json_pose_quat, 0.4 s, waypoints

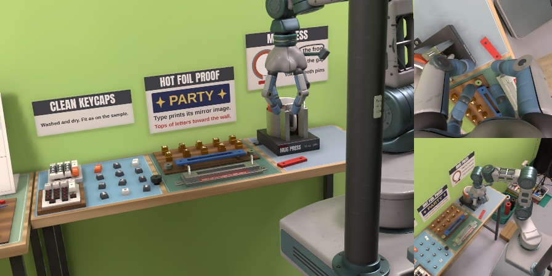R 485 -36 1003, 0 0 -100, -16 99 0, 46, tips 0 -33 158, 32 0 158, 0 32 158, -32 0 158. Camera -628 640 1351, 88 -35 -31, -39 -92 -7
{"arm": {"position": [0.485, -0.036, 1.003], "rotation": [0.000, 0.079, -0.997, 0.001], "gripper": 0.046, "thumb": [0.000, -0.033, 0.158], "index": [0.032, 0.000, 0.158], "middle": [0.000, 0.032, 0.158], "ring": [-0.032, 0.000, 0.158]}}

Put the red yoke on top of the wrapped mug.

{"arm": {"position": [0.460, -0.023, 0.948], "rotation": [0.001, 0.298, -0.954, 0.000], "gripper": 0.047, "middle": [0.000, 0.033, 0.158], "ring": [-0.033, 0.000, 0.158]}}
